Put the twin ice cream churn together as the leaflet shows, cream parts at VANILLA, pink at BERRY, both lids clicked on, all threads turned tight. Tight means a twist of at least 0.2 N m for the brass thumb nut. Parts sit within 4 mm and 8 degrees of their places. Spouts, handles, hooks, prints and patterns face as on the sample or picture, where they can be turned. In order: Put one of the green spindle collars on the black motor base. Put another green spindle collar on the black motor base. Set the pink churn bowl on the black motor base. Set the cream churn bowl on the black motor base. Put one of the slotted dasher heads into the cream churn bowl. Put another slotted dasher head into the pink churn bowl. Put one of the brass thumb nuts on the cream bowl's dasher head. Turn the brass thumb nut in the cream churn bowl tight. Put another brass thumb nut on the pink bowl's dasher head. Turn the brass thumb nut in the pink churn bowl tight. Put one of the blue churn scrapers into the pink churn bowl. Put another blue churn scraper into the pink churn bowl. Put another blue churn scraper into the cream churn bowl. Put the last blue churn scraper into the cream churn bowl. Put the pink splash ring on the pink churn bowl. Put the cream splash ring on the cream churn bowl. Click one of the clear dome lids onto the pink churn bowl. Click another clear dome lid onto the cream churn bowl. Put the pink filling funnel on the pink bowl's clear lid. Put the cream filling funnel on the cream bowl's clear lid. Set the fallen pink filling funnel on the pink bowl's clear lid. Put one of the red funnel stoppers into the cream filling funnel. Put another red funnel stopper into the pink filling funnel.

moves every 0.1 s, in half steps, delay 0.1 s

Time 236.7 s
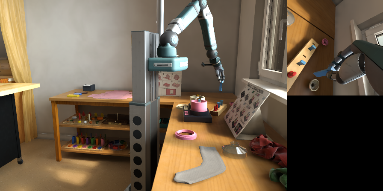C511 R648554671516597483565502576007t515535624i521556626m504558625e592421636

B488500485
B482500476
R497498500t502516495i499488495 B476501467
B471501459
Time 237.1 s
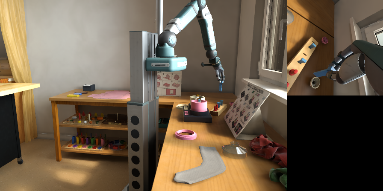C511 R646554667516597483569502573007t515535624i521556626m504558625e587421635

R500498497 B465502453
R499498499 B460502447
B455502442
B451503437
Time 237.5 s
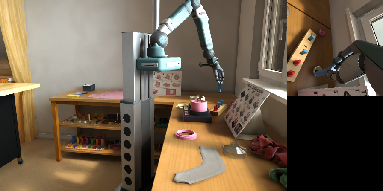C511 R639553656513597481579502562007t515535624i520556626m504558625e576421633

R500500500 B448503430
B445504426
B442504423
R500500500 B439505420
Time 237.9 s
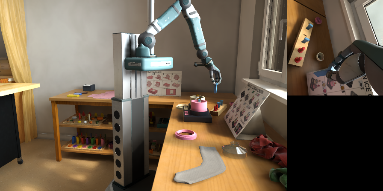C511 R626553643508597478590502543007t515535624i520556626m504558625e559421633

R500500500 B438505419
B437505418
B437505418
B437505417
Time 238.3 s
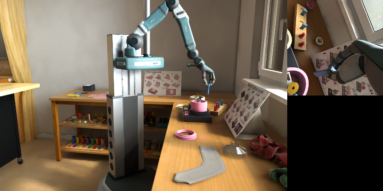C511 R608553631503597477598502520007t515535624i520556626m504558625e541421639

B437505418
B439505420
B441505423
B444504427
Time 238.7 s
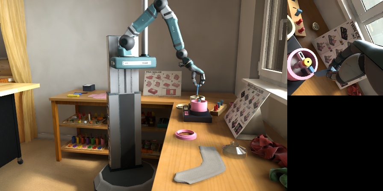C511 R588553624497597477600502495007t515535624i520556626m504558625e525421648

B447504432
B451504436
B455503441
B459503448
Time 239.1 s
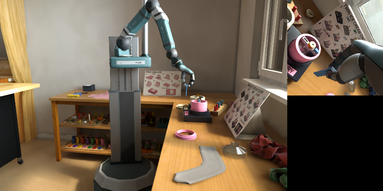C511 R570553623492597478597502475007t515535624i520556626m504558625e514421658

R500500500 B464502454
R500500500 B470502461
B476502469
B481502476
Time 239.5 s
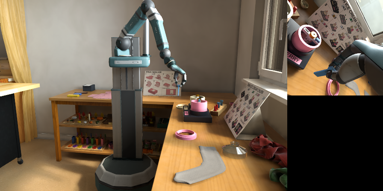C511 R559553624489597479592502462007t515535624i520556626m504558625e508421666

R501500499 B487501484
R501500501 B493501492
hold
hold
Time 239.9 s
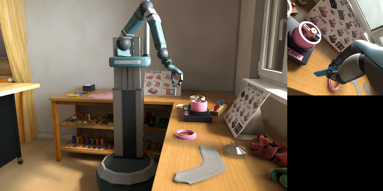C511 R556553625489597480591502458007t515535624i520556626m504558625e507421669

hold
hold
hold
hold
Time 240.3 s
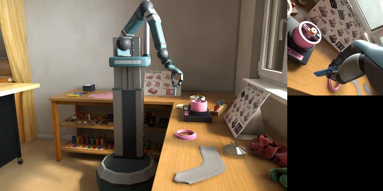C511 R556554625489597480591502458007t515535624i520556626m504558625e507421669

hold
hold
hold
R525500509500496500500 B500500500
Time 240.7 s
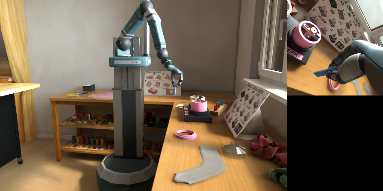C511 R556554625489597480591502458007t515535624i520556626m504558625e507421669

R552502520500490497500
R578504530498486496500
R595506538498484496500
R603506541498482496500
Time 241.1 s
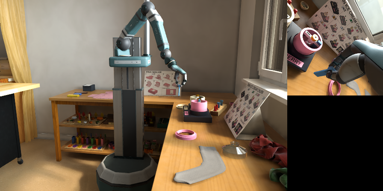C511 R568554629492597478594500465007t515535624i520556626m504558625e513424672

R604504543498484496500
R603504541500484494500
R598504540500486494500
R581504535501490496500
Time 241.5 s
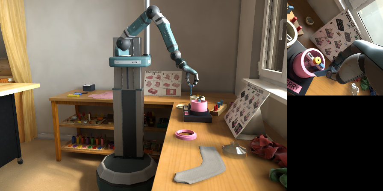C511 R590555637497597477597497477007t515535624i520556626m504558625e522430676

R559502527500492497500
R532500515
hold
R501500501500500497500
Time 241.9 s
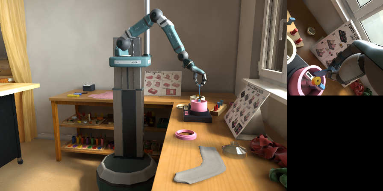C511 R601556642500597477598496482007t515535624i520556626m504558625e525433678

hold
hold
R499518501499498501500
R500536500
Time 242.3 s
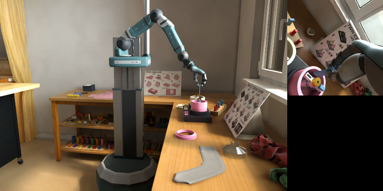C511 R601556642501597477598495482007t515535624i520556626m504558625e526434678

R500540500499498501500
R500536500499498501500
R499538501
R500544500
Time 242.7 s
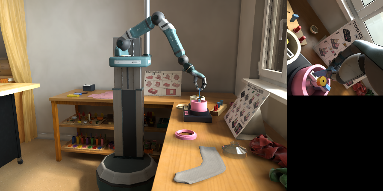C511 R601565642500597476599496484007t515535624i520556626m504558625e529440676

R500554500
R500560500
R497550500
R496536502
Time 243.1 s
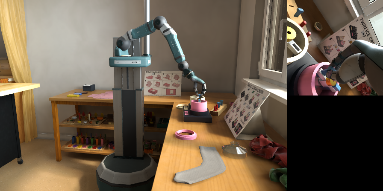C511 R601576642500597476599496484007t516535624i520557626m504557625e533449674

R496518502
hold
R499500501
hold
